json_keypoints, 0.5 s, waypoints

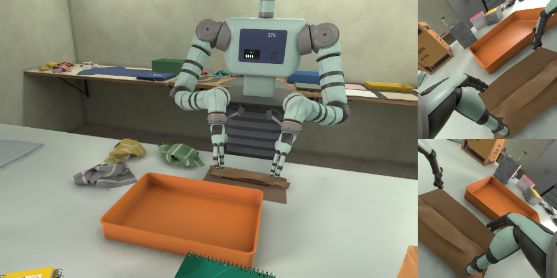R 469 -66 76, -12 19 -97, 99 1 -13, 80, tips 13 -7 104, 18 86 105, 4 86 105. L 470 102 75, -13 -19 -97, -99 0 13, 80, tips 13 7 104, 18 -86 105, 4 -86 105. Base. Camera 1283 77 470, -90 -22 -37, -25 97 3
{"right": {"points": [484.2, -88.5, 193.1, 419.8, -66.5, 82.4, 518.8, -65.8, 69.9], "thumb": [12.7, -6.7, 104.4], "index": [17.7, 85.7, 105.4], "middle": [3.6, 85.6, 105.1]}, "left": {"points": [485.2, 125.1, 192.1, 420.2, 102.5, 81.8, 519.4, 102.3, 68.8], "thumb": [12.7, 7.0, 104.3], "index": [17.9, -85.5, 105.4], "middle": [3.6, -85.9, 105.5]}, "base": [0.0, 0.0, 0.000]}

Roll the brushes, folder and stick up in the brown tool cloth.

{"right": {"points": [478.4, -89.9, 194.9, 418.5, -65.2, 82.3, 517.8, -64.8, 73.7], "thumb": [12.8, -6.6, 104.4], "index": [17.7, 85.7, 105.5], "middle": [3.7, 85.8, 105.1]}, "left": {"points": [479.1, 126.0, 194.2, 418.5, 101.0, 82.0, 517.7, 101.4, 72.6], "thumb": [12.7, 7.2, 104.6], "index": [17.8, -85.6, 105.9], "middle": [3.7, -86.0, 105.5]}, "base": [0.0, 0.1, 0.001]}
